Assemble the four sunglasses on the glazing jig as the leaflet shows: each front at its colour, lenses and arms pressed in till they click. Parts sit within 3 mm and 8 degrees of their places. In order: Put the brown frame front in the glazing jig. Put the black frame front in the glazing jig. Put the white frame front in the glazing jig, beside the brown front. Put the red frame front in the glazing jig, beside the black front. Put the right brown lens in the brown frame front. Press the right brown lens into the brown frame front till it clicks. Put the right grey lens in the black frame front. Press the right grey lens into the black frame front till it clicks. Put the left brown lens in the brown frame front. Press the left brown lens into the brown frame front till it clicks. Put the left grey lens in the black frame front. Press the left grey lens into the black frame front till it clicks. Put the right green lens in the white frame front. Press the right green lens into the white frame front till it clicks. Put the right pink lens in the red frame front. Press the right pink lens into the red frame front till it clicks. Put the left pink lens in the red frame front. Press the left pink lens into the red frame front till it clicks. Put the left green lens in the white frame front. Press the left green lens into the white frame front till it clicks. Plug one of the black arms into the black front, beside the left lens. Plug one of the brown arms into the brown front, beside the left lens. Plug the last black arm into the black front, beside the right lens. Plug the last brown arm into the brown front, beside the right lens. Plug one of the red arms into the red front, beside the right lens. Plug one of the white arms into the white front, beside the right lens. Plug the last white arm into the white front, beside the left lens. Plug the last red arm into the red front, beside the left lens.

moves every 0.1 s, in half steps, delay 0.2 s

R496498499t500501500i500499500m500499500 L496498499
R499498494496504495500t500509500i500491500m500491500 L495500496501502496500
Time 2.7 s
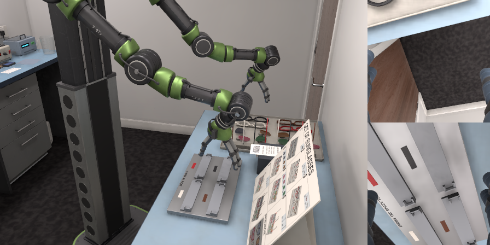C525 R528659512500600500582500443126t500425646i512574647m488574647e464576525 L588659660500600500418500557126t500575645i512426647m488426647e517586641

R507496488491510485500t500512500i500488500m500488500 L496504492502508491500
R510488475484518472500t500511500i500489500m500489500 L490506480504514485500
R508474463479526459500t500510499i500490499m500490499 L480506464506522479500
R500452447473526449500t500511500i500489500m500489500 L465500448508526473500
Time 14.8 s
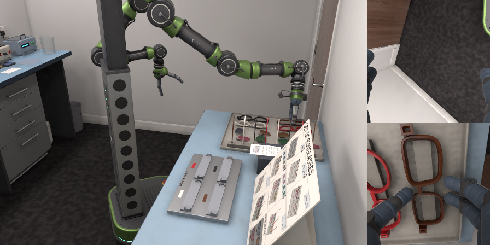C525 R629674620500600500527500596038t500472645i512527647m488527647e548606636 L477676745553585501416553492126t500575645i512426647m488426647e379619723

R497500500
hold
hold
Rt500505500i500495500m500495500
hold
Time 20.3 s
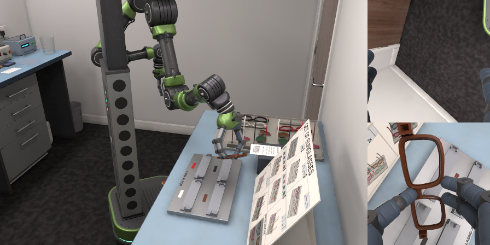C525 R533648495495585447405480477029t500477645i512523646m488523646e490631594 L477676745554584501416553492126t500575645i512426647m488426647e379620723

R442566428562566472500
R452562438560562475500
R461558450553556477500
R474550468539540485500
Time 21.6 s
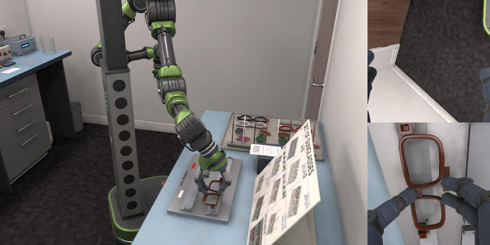C525 R521668479502600501404502528029t500477645i512523646m488523646e487613568 L477676745554584501416553492126t500575645i512426647m488426647e379620723

hold
hold
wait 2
R501504498
R504512495499498502500
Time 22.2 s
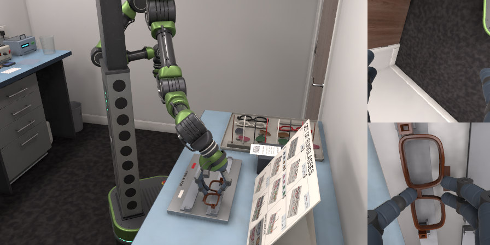C525 R521668479502600500404501528029t500477645i512523646m488523646e487614569 L477676745554584501416553492126t500575645i512426647m488426647e379620723

R504516495
R504516498
R502512501
hold
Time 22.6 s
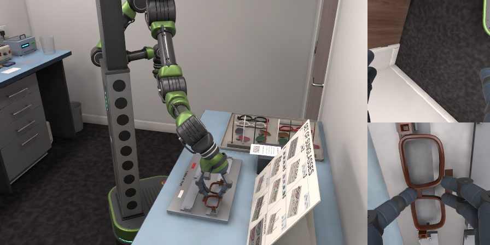C525 R521671478501600500404501527029t500477645i512523646m488523646e487612568 L477676745554584501416553492126t500575645i512426647m488426647e379620723

hold
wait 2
Rt500502500i500498500m500498500
Rt500500501i500499500m500499500
Rt500498500i500502500m500502500
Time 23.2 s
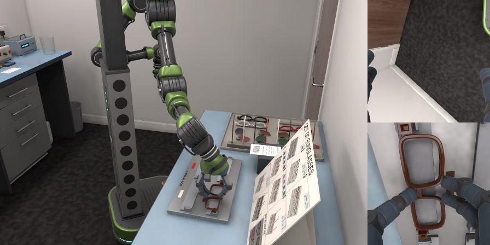C525 R521672478501600500404501527029t500477645i512523646m488523646e487613568 L477676745554584501416553492126t500575645i512426647m488426647e379620723

Rt500497500i500503500m500503500
Rt500497500i500504500m500504500
Rt500498500
Rt500498500
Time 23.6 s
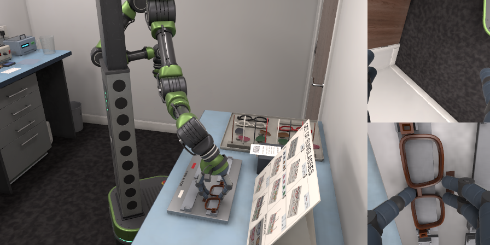C525 R521672478501600500404501527035t500474645i512526647m488526647e487613568 L477676745554584501416553492126t500575645i512426647m488426647e379620723

Rt500498500
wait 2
R499488502
R500472503
R505456506494494501500
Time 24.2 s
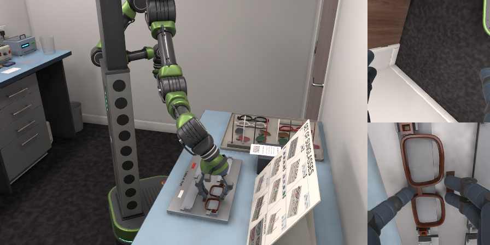C525 R521671478501600500404501527039t500472646i512527647m488527647e487613568 L477676745554584501416553492126t500575645i512426647m488426647e379620723

R513444515484484505500
R528436529469468511500
R544426544454452517500
R558422560443442522500
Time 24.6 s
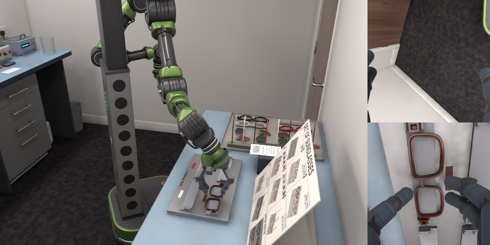C525 R523664479499600493402501520039t500472646i512527647m488527647e488616571 L477676745554584501416553492126t500575645i512426647m488426647e379620723

R568420572439436524500
R575420580438432528500
R580424587437432530500
R583428592438432531500
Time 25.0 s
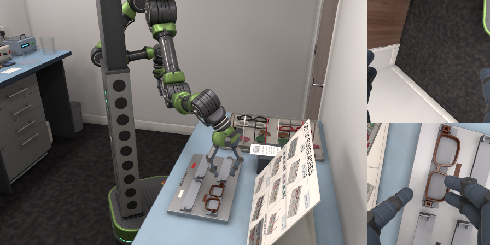C525 R533651489495591460401489487039t500472646i512527647m488527647e491627586 L477676745553585501416553492126t500575645i512426647m488426647e379620723

R586434599438432531500
R588438603438430531500
R588442605440430532500
R588448608439430534500
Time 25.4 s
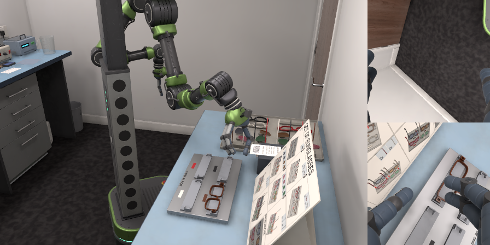C525 R547640503502571430416463460039t500472646i512527647m488527647e493634601 L477676745553585501416553492126t500575645i512426647m488426647e379620723

R587452613440430535500
R588460615442430536500
R588464618444430537500
R589472621445428539500
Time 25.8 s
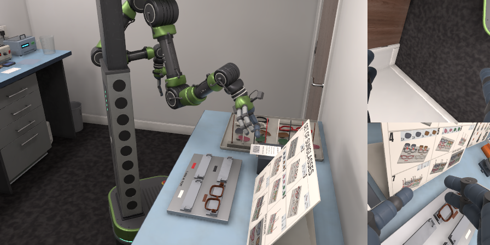C525 R562632520522547415444434449039t500472646i512527647m488527647e492638615 L477676745553585501416553492126t500575645i512426647m488426647e379620723

R587478623448428541500
R586486624450428542500
R586492624452428546500
R585498626453428547500
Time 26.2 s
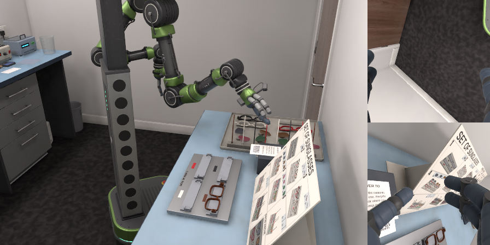C525 R577627539547529417481411458039t500472646i512527647m488527647e489640623 L477676745553585501416553492126t500575645i512426647m488426647e379620723

R582504626457426550500
R579512624461426551500
R576518624461426554500
R574524623465428556500
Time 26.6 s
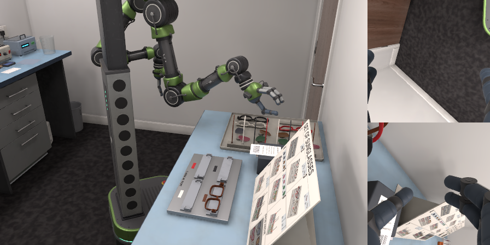C525 R591628560571527434519404481039t500472646i512527647m488527647e490641627 L477676745553585501416553492126t500575645i512426647m488426647e379620723

R571528620466428557500
R568532618469428560500
R564538617471428561500
R561542615474428563500
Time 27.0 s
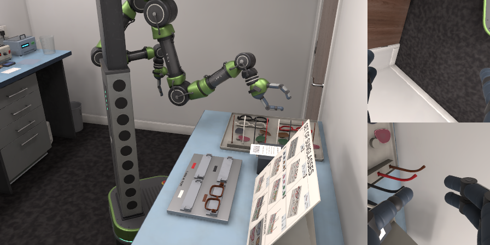C525 R603633579582541459550414514039t500472646i512527647m488527647e496639628 L477676745553584501416553492126t500575645i512426647m488426647e379620723

R559548611476430565500
R555550608477430566500
R552554606479430567500
R549558603479432567500
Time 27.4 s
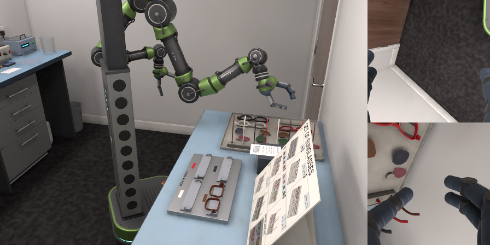C525 R613641598574565483564440548039t500472646i512527647m488527647e508636629 L477676745553585501416553492126t500575645i512426647m488426647e379620723

R546560601480432568500
R541562597482434569500
R538562592484434571500
R533560581486436570500
